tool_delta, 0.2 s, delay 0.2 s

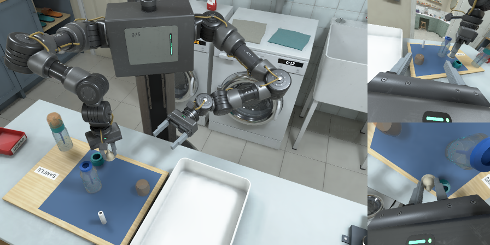R -279 817 686, 0 100 1, -88 1 -47, 28. L -74 772 715, -68 17 -71, -73 0 69, 82. Base. Camera 920, -1 69 72, 100 1 0

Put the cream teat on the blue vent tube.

R534563413500500476498 L500500500 B500500500
